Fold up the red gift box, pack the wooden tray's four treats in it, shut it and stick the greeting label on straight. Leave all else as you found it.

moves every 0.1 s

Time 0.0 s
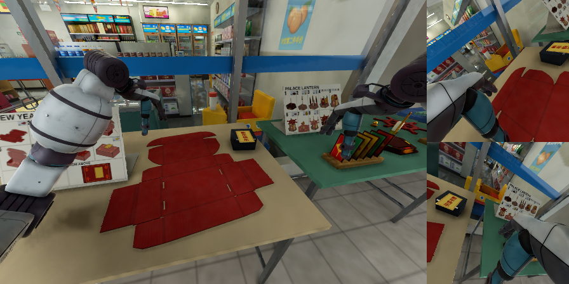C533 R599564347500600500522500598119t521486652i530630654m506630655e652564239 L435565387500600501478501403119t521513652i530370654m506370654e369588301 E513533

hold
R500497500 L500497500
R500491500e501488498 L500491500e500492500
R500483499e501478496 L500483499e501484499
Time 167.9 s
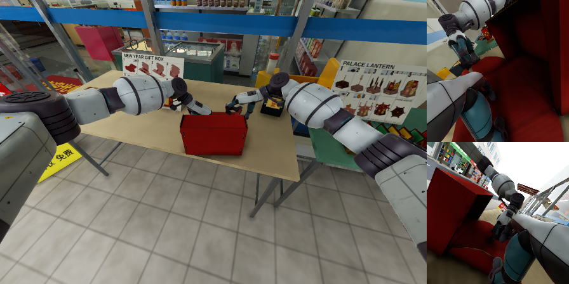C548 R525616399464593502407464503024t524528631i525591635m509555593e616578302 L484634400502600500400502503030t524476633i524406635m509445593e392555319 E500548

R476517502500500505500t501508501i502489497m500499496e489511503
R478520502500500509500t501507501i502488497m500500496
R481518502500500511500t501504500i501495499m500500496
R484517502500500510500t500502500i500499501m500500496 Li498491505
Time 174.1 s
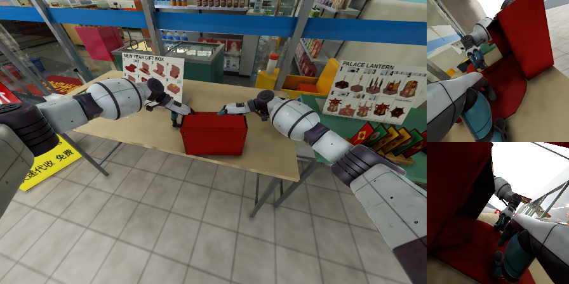C548 R511629400451587503413451502005t526540630i526577635m509554593e607590302 L459634402509600500400509502031t524478635i524407636m509445593e380558311 E500548

L505496502499500491500
L504493502499501488500t500496497
L505490501499501486500t500495496
L507488501499500485500
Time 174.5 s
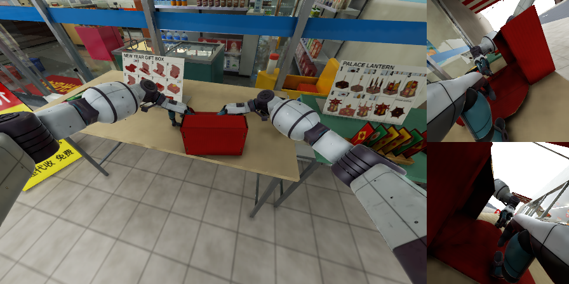C548 R511629400451587503413451502005t526540630i526577635m509554593e607589302 L460629402526596499404526503031t525478634i524407636m509445593e378563308 E500548

L510486501499500487500t500495497e497508496
Rt500489503 L513486502500500491500e498501499
L514490502500500495500t500496498
L512498502
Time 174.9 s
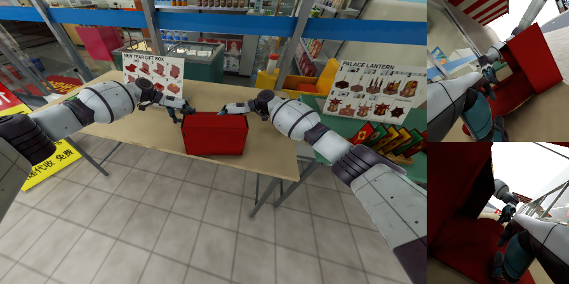C548 R511629400451587503413451502006t525539630i526577635m509554593e607589303 L462622402536593500407536502027t525474631i524407636m509445593e376563307 E500548

Lt499498500
L507506502499501499500
Rt500490503 Lt498500502
Lt498501502
Lt498501503
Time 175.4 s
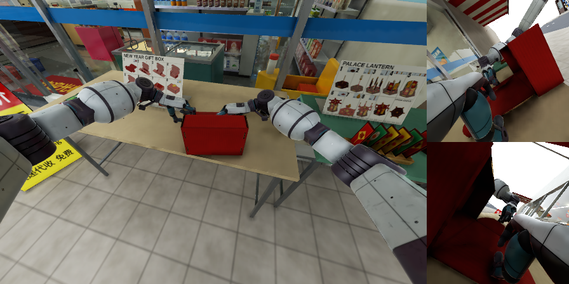C548 R511629400451587503413451502006t525539630i526577635m509554593e607589303 L462621402537593500407537503027t525474631i524407636m509445593e376563307 E500548

Lt498502503
Lt498501503
Lt498501503
hold
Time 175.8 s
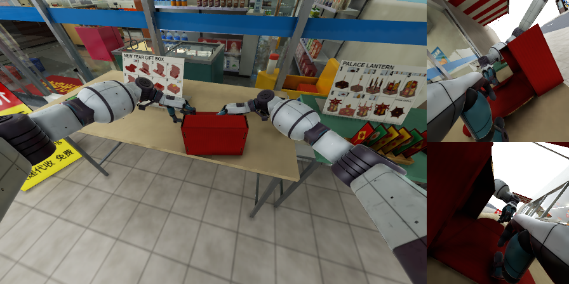C548 R511629400451587503413451502006t525539630i526577635m509554593e607589303 L462621402536593500407536502029t524476633i524407636m509445593e376563307 E500548

L512503503
L519496502t499499500
Rt500490503 L527493502
L533495502t499498500
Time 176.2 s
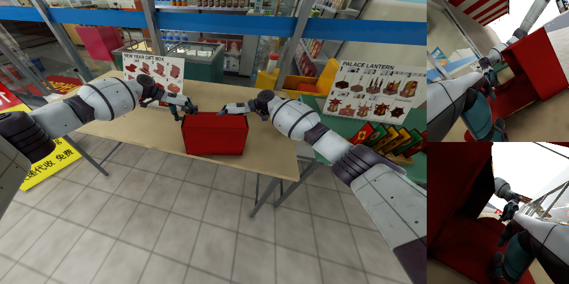C548 R511629400451587503413451502006t525539630i526577635m509554593e607589303 L467617402536593500407536502030t524477633i524407636m509445593e377562308 E500548

L533503502t500497500i501503499
L530512502e513505508
L526519502499500496500t500498501i501505498m500500496e512511506
L524522503499500492500t501497502i501508498e512519503
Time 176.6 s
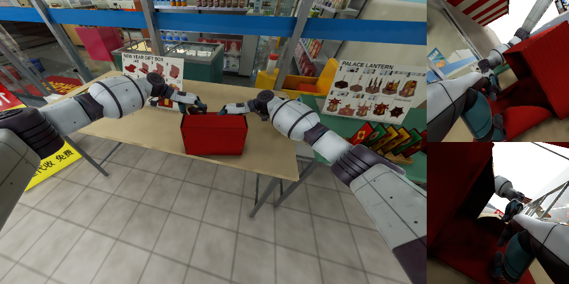C548 R511629400451587503413451502005t525540630i526577635m509554593e606590303 L478617401537593500407537503023t524471632i525411634m509445592e381562311 E500548

L521519503499500490500t500498501i500503500m500500496e512525500
L519517502499500490500i500501501m500500496e512528498
L515520501499500491500t500498500i500501501m500500496e512532496
L511523502500500493500t500497500i500502500e512533495
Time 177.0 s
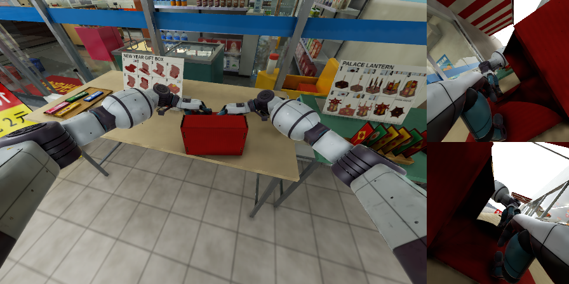C548 R511629400451587503413451502005t525540629i526577635m509554593e607589302 L486624401550587498413550503018t524469632i526415634m509445586e386574310 E500548

L507524502500500496500t500496500i500503499m500500498e510526495
L505524502t500496500i500504499
L503522502t501496499i501504499m500500498
L504525502t500496500i500504500m500500498
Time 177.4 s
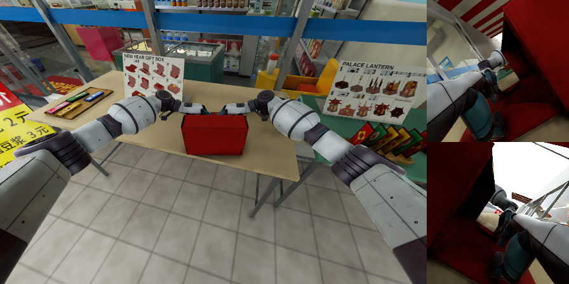C548 R511629400451587503413451502006t525539630i526577635m509554593e607590303 L488628401552586499414552503012t524464631i526419634m509445584e389580310 E500548

L505524502t501497500i501504499
Rt501490503i500502500 L506523502t501497500i501504499m500500499
R502511502498500502500t500492503i500500499m500500499 L504512502499501498500t501497500i501504499m500500498
R508496501498500499500t500497502i500498498m500500497 L501496502499501502500t501496500i501505499m500499498
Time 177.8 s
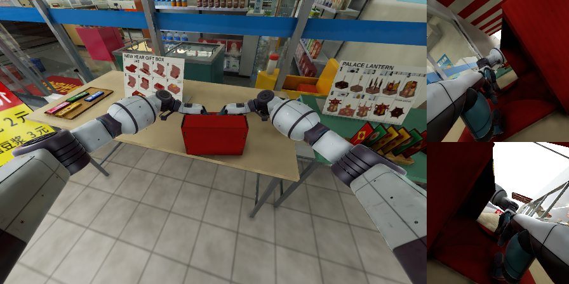C548 R511629399452588502412452502007t524538630i526577635m509554593e607589303 L487629401548588500412548503003t524458630i527424632m509445582e388579310 E500548

R514484502499500494500i500498498m500499496 L496484502499501507500t501498501i500503500m500499500e492479504
R515478500499500488500t501503499i501496498m500500496 L489477501500500512500t499501502i499499502m500501506e490467506
R517481498500500484500i500498499m500500496 L482481498500500516500t499506503i498494503m500500507e490464505
R519490498500500482500t500499501i500503502m500501504 L477490499500500517500t499504503i499496503m500500508e492467505
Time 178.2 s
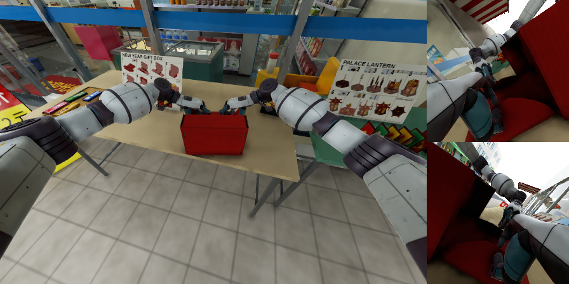C548 R518622398468595501405468503006t525537631i527574633m509554587e612579304 L481622401532595499405532503003t524458632i527425634m509445586e384566311 E500548

R521499500499500482500t499501502i499503503 L476499501500500518500m500500507
R522504502499500482500t499499502e504473507 L477503503500500519500i500500501
R516504501496500486500t500503500i500497499m499500500 L484503502496501515500
R508501501490500492500t500502500i500500499m500500501 L492501501491501508500
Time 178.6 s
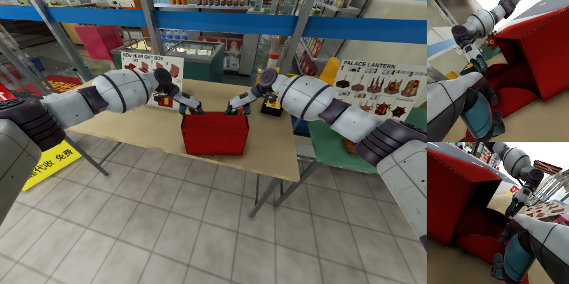C548 R528623398492600499400492503008t524537633i526576635m509554592e614568306 L471623401508600498400508503006t524461634i526423636m509445592e384556313 E500548

R502503501486499496500t500503500i500501500m500500501 L498503501487501504500
R501504503485499497500 L499503502485501503500
R501505503485500498500m500500502 L500503502485501503500
R502506502484500498500m500500503 L500502502485500503500i500501500
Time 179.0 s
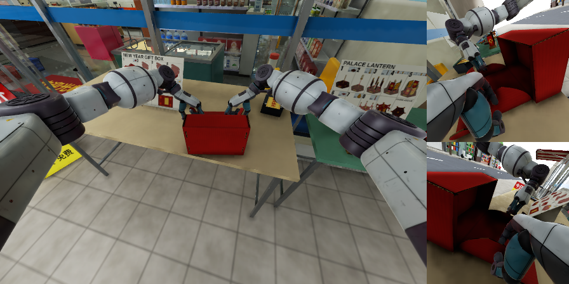C548 R528622398496598478400496503005t524540633i526577635m509554591e604566313 L470623400503597477400504503006t524461634i526423636m509445593e395556319 E500548

R503507501484500497500 L500502502485500504500
R503508501484500497500 L500503502485501504500
R503509501488500498500i500499500m500500504 L500503502489501503500
R502510501493500498500
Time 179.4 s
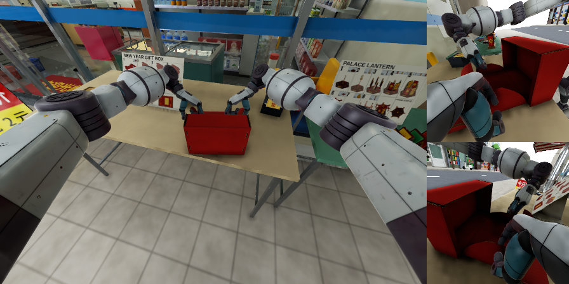C548 R529621398498592460400499503005t524540633i526578636m509554591e592565319 L470623400499591459400500503006t524461634i526424636m509445593e409558324 E500548

Lt500500499
Li500501500
Rt500503500m500501500 L501499500500500500500t500496500i500504500
Rt500504500i500499499 Lt500495500i501505500
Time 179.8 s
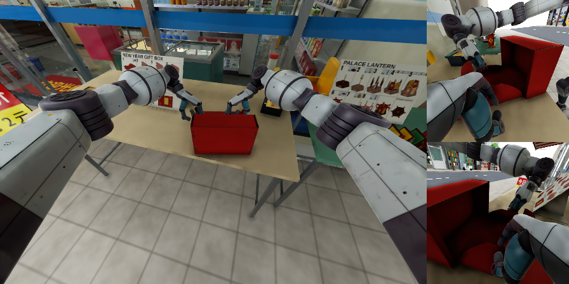C548 R529623397499591458400501503005t524541633i526578636m509554594e590565319 L470623400499591458400500503004t524460633i526425636m509445593e410557324 E500548

R500501500t500504500 Li501506500
Rt500503500 Lt500496500i501506500
Rt500502500 Li500506500
Rt500503500 Lt500497500
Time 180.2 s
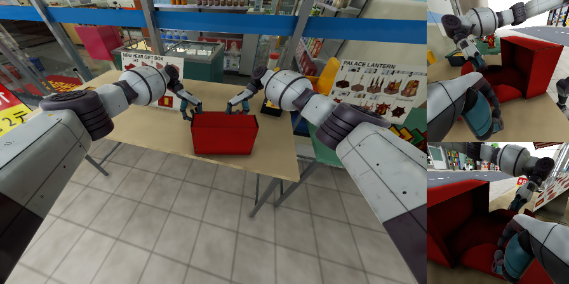C548 R529624397499591458400501503001t524545633i526577635m509555593e590565319 L470623400499591458400500503000t524454633i527433636m509445593e410557324 E500548

Lt500496500
Rt500503500 Lt500496500
Rt500503500 Lt500495500
Lt501498498i501503498
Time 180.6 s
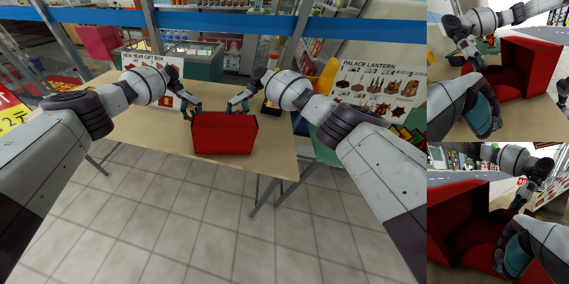C548 R529624397499591458400501503000t524548633i526577635m509555593e590565319 L470623400499591458400500503000t524451634i527434636m509445593e410557324 E500548

Rt500499499i500498499m500500499 Lm500500497
Rt500501498i501496498m500500497 Lm500501496
Ri501496499m500499496 Lt500498499m500500496
Rm500500496 Li500502499m500500496
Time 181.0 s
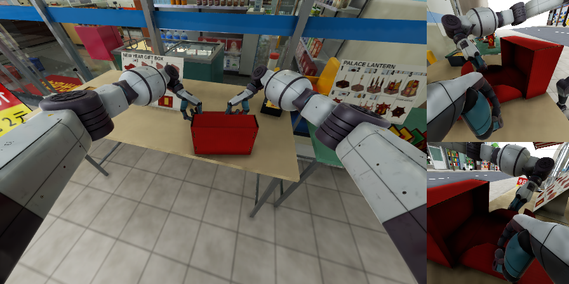C548 R529624397499591458400501503000t525547632i527576634m509555591e590565319 L470623400499591458400500503000t524451633i528435635m509446589e410557324 E500548

Rt500503499i500497499m500500496
Rt500504499m500500496 Lm500500498
Rt500505498i500496498m500500496
Rm500500496 Lt500499499
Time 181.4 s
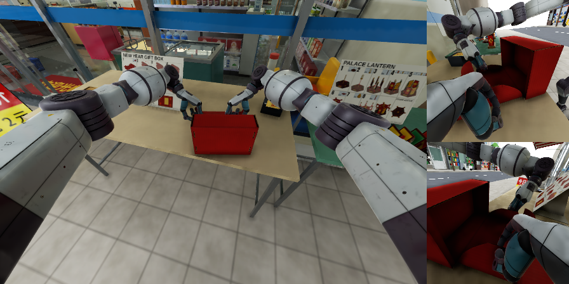C548 R529624397499591458400501503000t524548633i527575635m509554585e590565319 L470623400499591458400500503000t524451633i528435635m509446586e410557324 E500548

Rt501506497i501495498m500500496
Ri501494498m500500497 Li500501499
Rt501507497m500501497
Ri501493497
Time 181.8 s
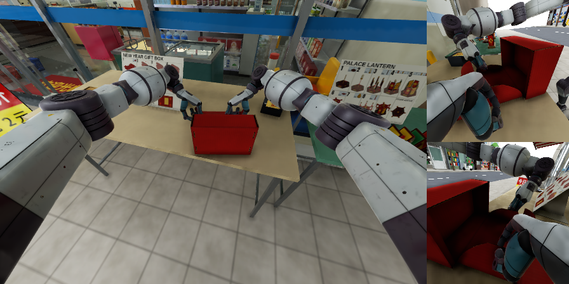C548 R529624397499591458400501503000t525548632i527575635m509555581e590565319 L470623400499591458400500503000t524452633i528435635m509446586e410557324 E500548

Rt501508497
Rt501509496i501492497 L500499498
Rm500500499 L500498497e494495499
L499498497
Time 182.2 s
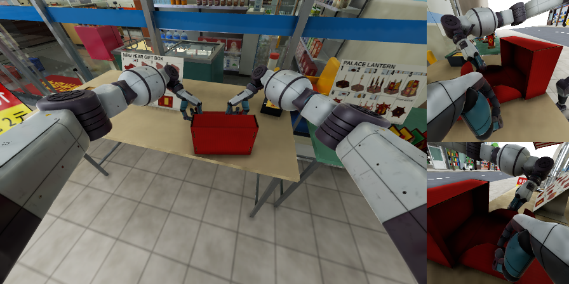C548 R529623397499591458400501503000t525548633i527575635m509556579e590565319 L470623399499591458400500503000t524452632i528435635m509446586e409557324 E500548

hold
hold
hold
R504498500 L501492501t500499500
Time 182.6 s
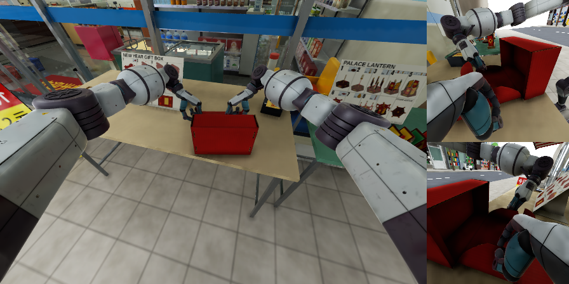C548 R529623397499591458400501503000t525548633i527575635m509556579e590565319 L469622399499591458400500503000t524452632i528435635m509446586e408556324 E500548

R508495500 L501483501t500504500i499495500m500500502
R511494500 L501479500t500512501i498486500m500501504
R512495500e507495499 L503482500t500515500i498484500m500502505
R513495500e508495498 L508488501i498487500m500501504
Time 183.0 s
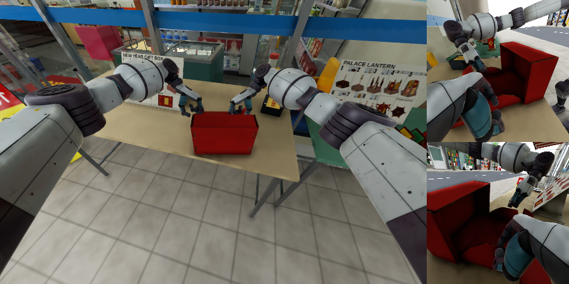C548 R533621397499591458400501503000t525550632i527572634m509556579e592564319 L470615399499591458400500503007t524462633i526422635m509447590e407553324 E500548

R512496500e507496498 L514494501t500506500m500499503
R508498500t501506498i501497500 L518498501
Rt500502500i500500501 L520499502
Rt500502499 L519500502500499500500
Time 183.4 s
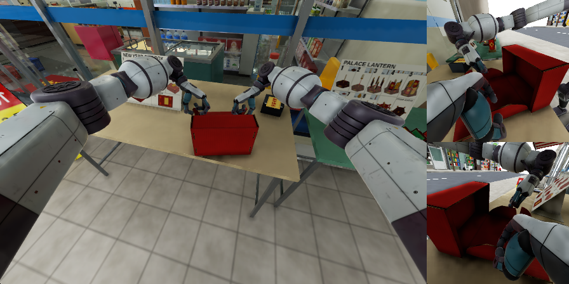C548 R537620397499591458400501503000t525551632i528571634m509556579e594563318 L477613399499591458400500503016t524468633i525416635m509446593e411552325 E500548

Rt501503499i500498500 L517500501e509497503
L510500500
L504500500
Rt500504498
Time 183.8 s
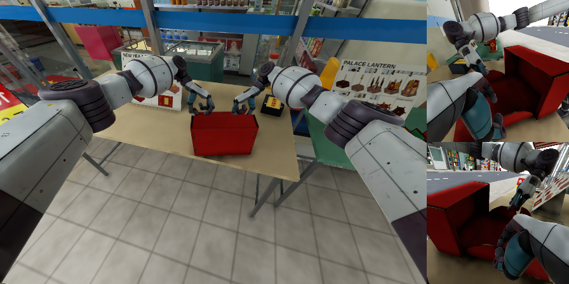C548 R537620397499591458400501503000t525551633i527571635m509556579e594563318 L482613399499591458400500502016t524468633i525416635m509446593e414551326 E500548

hold
hold
hold
R500500499
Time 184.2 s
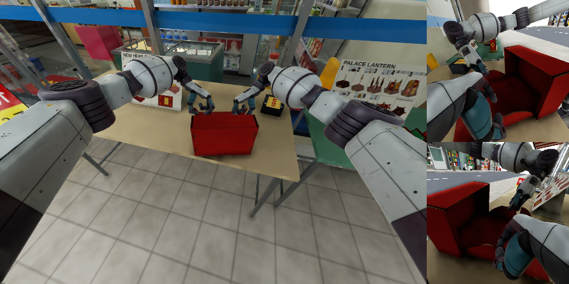C548 R537620397499591458400501503000t524552633i527571635m509556579e594563318 L482613399499591458400500502016t524468633i525416635m509446593e414552326 E500548

R500499499
hold
hold
hold
Rt501502499i500499499 L491501496500498500500
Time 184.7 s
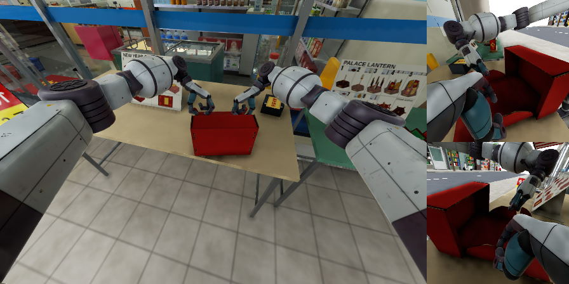C548 R537619397499591458400501503000t524552633i527571635m509556579e595563318 L482613399499591458400500502016t524468633i525416635m509446593e414552326 E500548

Rt501500500i500499500 L483503492500496500500t500499500i500501500
R499501502500497500500t500499500i500501500 L486510493t500498500i500502500
R499502504500495500500 L495517497t500499500i500501500
R500506504t500499500i500501500 L500522500t500496500i500503500
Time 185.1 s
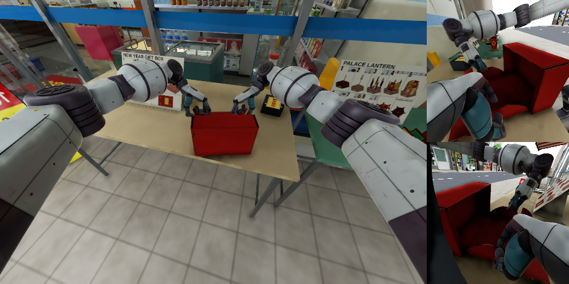C548 R537620398500591458400500499000t524550633i527572635m509556579e592562320 L478617397501591458400500499015t524466633i526417635m509446593e407554324 E500548

R503509502500499500500t500500499 L501520501t500499500m500500499
R502507500t500496500i500503500 L501513500i500501500m500499502
R501504501t500491501i499506500m500498504 L500511500t500498500i500503500
Rt500491500i499505500m500497507 Lt500497500i500505500m499499506
